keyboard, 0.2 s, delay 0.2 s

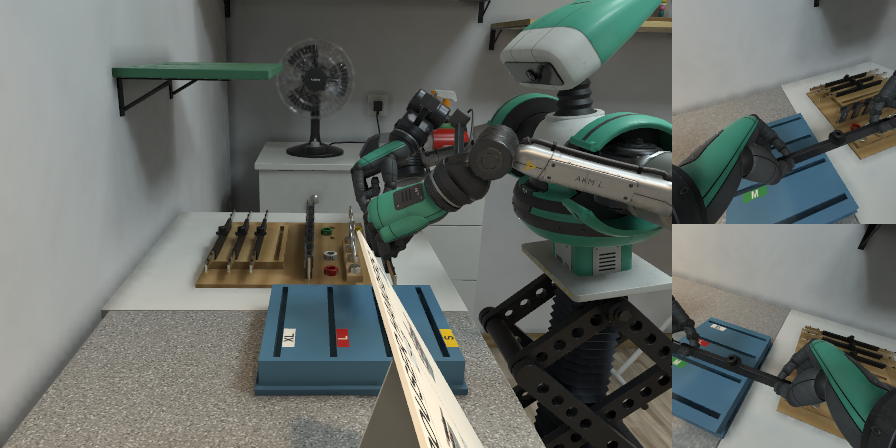R 73 273 940, 3 89 -46, -100 1 -4, 0, tips 16 39 124, 16 56 125, 7 45 63, -10 43 56, -22 42 51. L 78 276 758, -2 88 48, 100 1 3, 0, tips 16 -38 124, 16 -55 125, 6 -45 63, -10 -42 56, -22 -41 51. Base. Camera 421, 1 30 95, 100 -2 0

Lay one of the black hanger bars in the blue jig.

R> d23 f19 s34 L> d23 f20 s34
